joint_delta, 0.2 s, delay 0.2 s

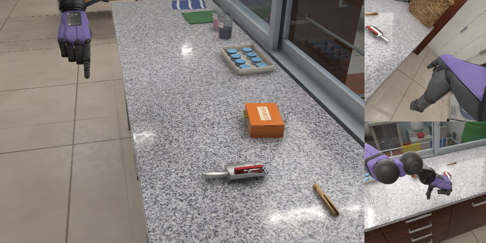R joints 62 48 49 -71 -56 11, 447 -464 1164, 0 0 -100, 100 0 0, 65, tips 15 -10 122, 16 103 119, 6 37 87, -9 32 79, -18 32 70. Torso joints 551. Base. Camera 1411 -404 1564, -84 16 -52, 20 98 -2

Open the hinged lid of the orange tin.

R500500502497500503500t500500500i500500500m500500500r500500499l500500500 T494 B499500500
